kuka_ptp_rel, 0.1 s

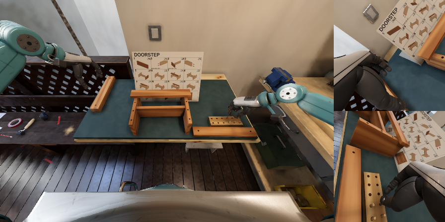R joints 51 72 -59 98 97 -50 -35, 455 -343 121, -1 0 -100, 64 77 0, 0, tips 15 36 123, 16 57 124, 6 44 74. L joints 65 59 -43 98 70 -77 12, 535 332 276, 0 0 -100, -95 32 0, 72, tips 15 -3 124, 21 -90 125, 4 -90 125. Torso joints 406. Base. Head 0 52. Camera 114 0 581, 62 0 -78, 0 -100 0

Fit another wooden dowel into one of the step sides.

R: PTP_REL {A1 -1.16, A2 -0.34, A3 -0.13, A4 -1.30, A5 0.65, A6 1.00, A7 -1.84}
R: GRIP(6.0)
L: PTP_REL {A1 -0.01, A2 -0.01, A3 0.00, A4 -0.05, A5 0.01, A6 0.02, A7 -0.04}
L: GRIP(72.0)
